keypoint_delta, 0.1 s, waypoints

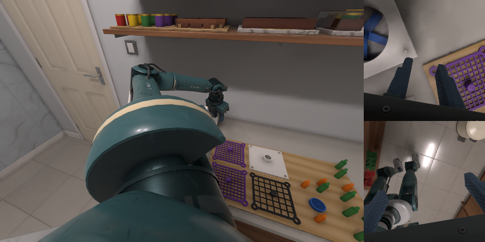R 317 106 -326, 0 100 0, 22 0 -98, 110. L 200 448 605, 28 94 20, 60 -1 -80, 34. Base. Head 77 38. Camera 584, 0 62 79, 100 0 0

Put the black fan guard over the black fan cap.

R500500500 L520495451501500496503500497 B500500500 E500500
